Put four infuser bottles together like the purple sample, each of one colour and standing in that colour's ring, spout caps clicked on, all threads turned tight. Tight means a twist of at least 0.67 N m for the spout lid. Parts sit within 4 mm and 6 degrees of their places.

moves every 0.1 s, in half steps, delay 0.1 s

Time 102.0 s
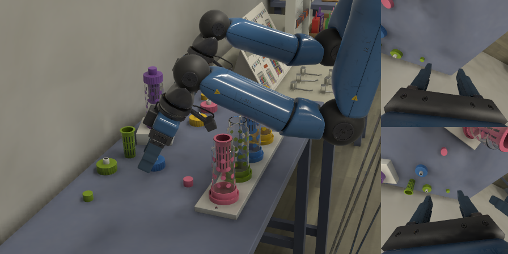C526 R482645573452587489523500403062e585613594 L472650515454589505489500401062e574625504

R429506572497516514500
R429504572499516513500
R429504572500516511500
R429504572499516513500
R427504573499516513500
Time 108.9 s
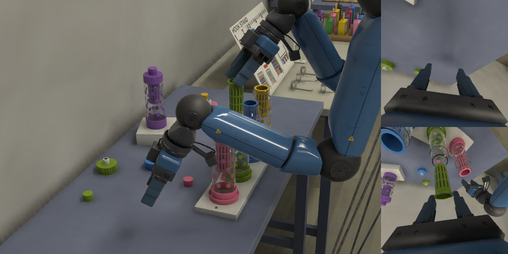C526 R524626568437575481529500404044e608645594 L472672515454589505489500401062e574647504

hold
hold
hold
R502514499
R504528498
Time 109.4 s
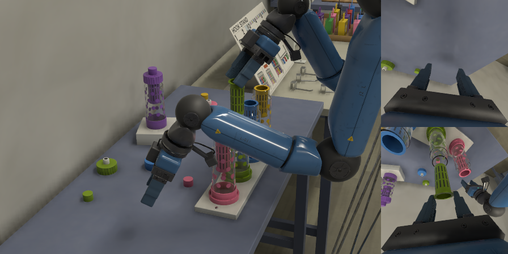C526 R523626568437575481529500404044e609645594 L472672515454589505489500401062e574647504

R502530499
R500528500
R500542500
R500560500
R502568499
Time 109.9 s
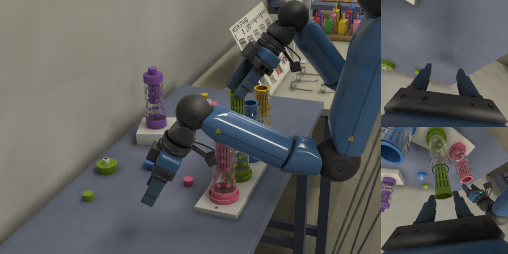C526 R524637568437575481529500404044e619647597 L472672515454589505489500401062e574647504

R502564499
R503548501
R501528502
R500512500
hold
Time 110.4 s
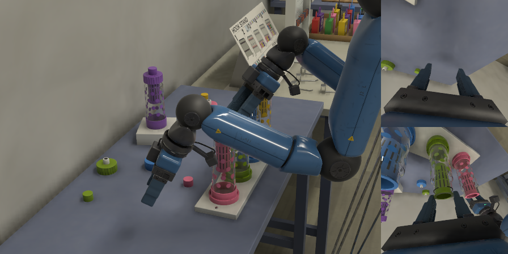C526 R524650568437575481529500404044e626648600 L472672515454589505489500401062e574647504

hold
hold
R500498500500498500518
hold
R500500500
hold
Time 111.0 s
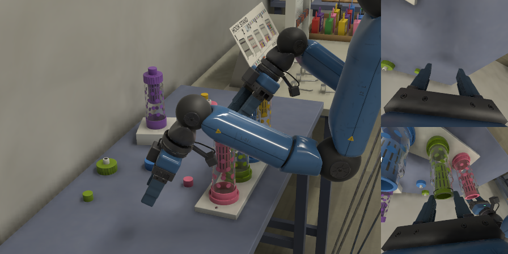C526 R524650568437575480529500404044e626648600 L472672515454589505489500401062e574647504

hold
hold
R500494500 L482502514501502502513
R500486500 L453506542500508504500
R498474510500502500513 L434510563501512506500
